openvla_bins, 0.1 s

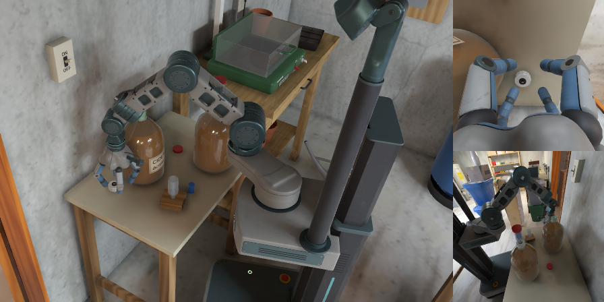R -383 106 1538, -12 76 64, -94 11 -31, 66, tips 0 -42 158, 42 0 157, 0 42 157, -42 0 157. Base. Camera 1149, 9 -77 -63

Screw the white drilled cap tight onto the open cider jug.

123 125 131 125 137 134 105 128 128 128 128 128 128 128 128 128 128 128 128 128 128 128
